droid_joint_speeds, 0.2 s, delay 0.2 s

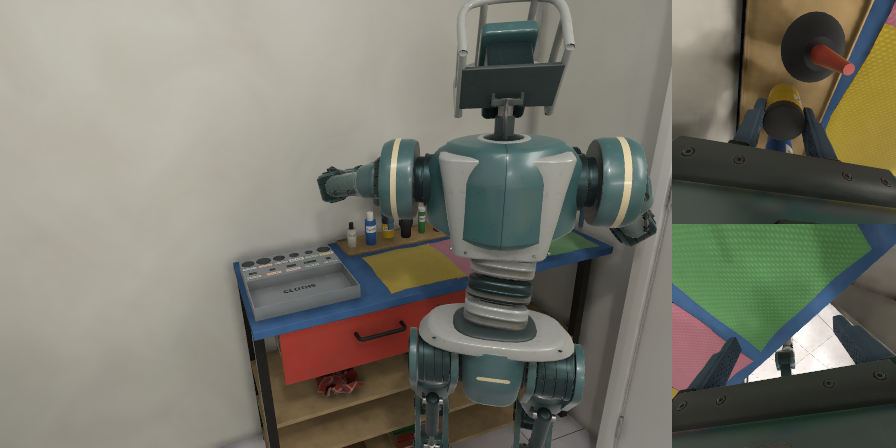R joints 48 23 -31 82 42 -115 28, 530 -221 102, 0 0 -100, 0 -100 0, 110. L joints 66 45 -69 71 73 -88 -33, 546 332 66, 0 0 -100, -84 -55 1, 41. Torso joints 386. Base. Camera -948 68 685, 89 27 -37, 27 -96 -6

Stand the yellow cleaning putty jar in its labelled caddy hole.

[0.00, 0.00, 0.00, 0.00, 0.00, 0.00, 0.00, 0.00, -0.13, 0.43, 0.11, 0.98, 0.11, -0.16, 0.53, 0.65, 0.000, 0.000, 0.000, 0.00]
